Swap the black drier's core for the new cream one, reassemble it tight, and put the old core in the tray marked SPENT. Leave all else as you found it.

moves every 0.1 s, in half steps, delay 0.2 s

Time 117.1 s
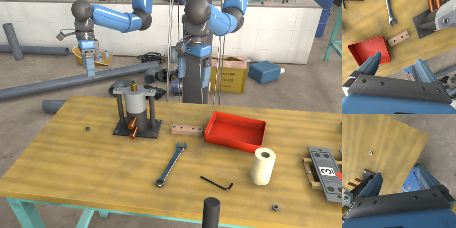C536 R418626502495599487457510590094e466595570 L519616462496600494429501571094e560585530

hold
R506498496498508498500 L508498500498506500500
R514494493496520494500 L520498499496514498500
R529488485492538488500 L540498497492528496500
R545484476489556480500 L562498496486542492500
R557478470489572472500 L582496493484554487500
R565474466489582466500 L598494492485566481500
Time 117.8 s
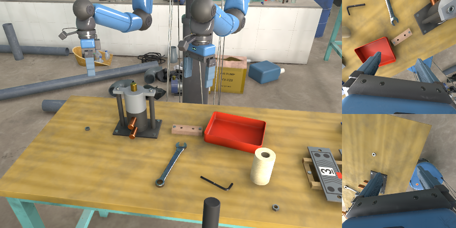C536 R423624498500598482485518597094e467595570 L528616461498599488446509584094e564588534

R567474464493588460500 L608494492485572475500
R567474462498588456500 L612494492487574472500
R567474462504586454500 L616494492491576466500
R567474464508584450500 L616494492495574462500
R567474464514582448500 L616494494500574458500
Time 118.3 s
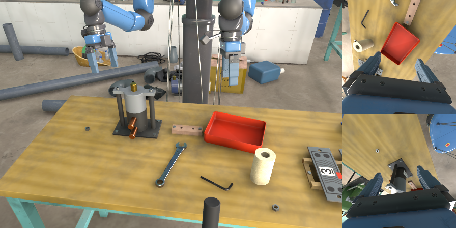C536 R442617489517594471565511575094e468595569 L557614459508596474513525596094e574592543

R567474464520580449479 L618494494504572456464
R569476466526578447500 L618494494510570454500
R569478468530576447460 L618492494516570453460
R565480468536572447460 L618492494522568453460
R565484468542570447460 L618492494528568451460
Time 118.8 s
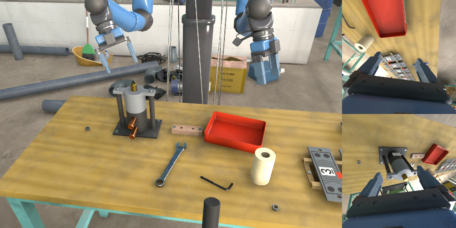C536 R461610479538587469592462507094e467594564 L590612458526591468577500564079e580594548

R565490470550566450460 L618492494532568451461
R565492470554562452460 L618492496538566453500
R565492470558560454473 L618494496544564456500
R565494472564558458500 L616492496548564458500
R563492472567556462500 L616492496551564460500
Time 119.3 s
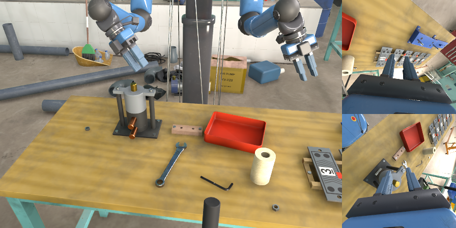C536 R479608471560577477549442435026e467591555 L622611457546585474588452500026e585593545

R561490474571554465500 L614492498555562462500
R561488474573552467500 L612492498559560464500
R559486474577550471500 L610492498563558468500
R559484474579548475500 L606492498565556474500
R559482474581546477500 L602492500567556478500
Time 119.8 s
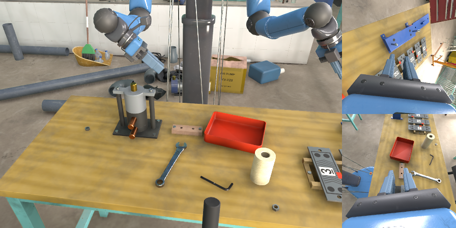C536 R496605463576565493494496400026e467587543 L653609457562577486548449429026e593590536

R555482476581540481500 L592494499563550482500
R551482478577536485500 L578494499555542486500
R539486483562528488500 L558494498542532490500
R526490489542518492500 L538496497528522493500
R514494495524510497500 L520496501516512497500
